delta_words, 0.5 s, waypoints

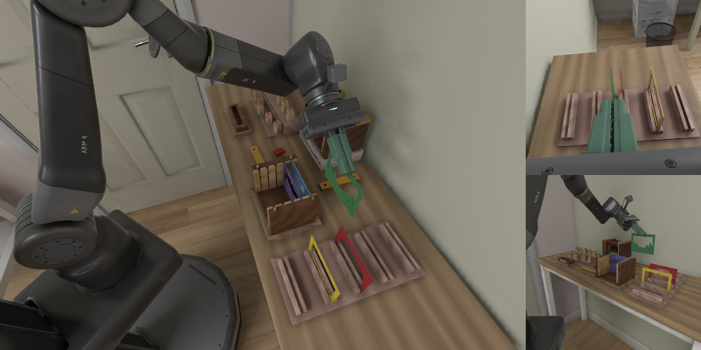R 136 350 296, 26 54 -80, -95 1 -30, 1. Camera 576, -5 78 63, 100 6 0

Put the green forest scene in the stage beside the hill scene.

R left 113 down 7 away 57 cw 1 close 1
